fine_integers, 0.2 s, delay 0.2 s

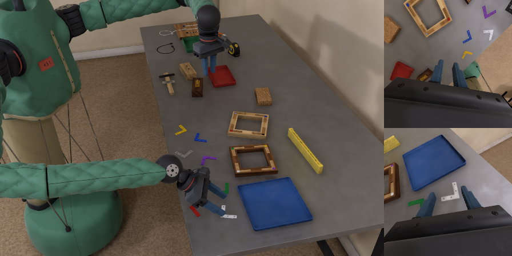R 993 -320 37, 74 19 -64, 25 -97 0, 62. L 796 115 248, 0 0 -100, -55 -83 0, 23. Camera 1249 -1109 953, -32 73 -60, 93 37 -4
99315,-32009,3680,-27332,-3515,-12770,6203,79564,11544,24802,-30050,9046,15,2314

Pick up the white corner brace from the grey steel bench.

99342,-31940,3364,-27338,-3517,-12760,6203,79602,11555,24767,-30048,9043,15,2314
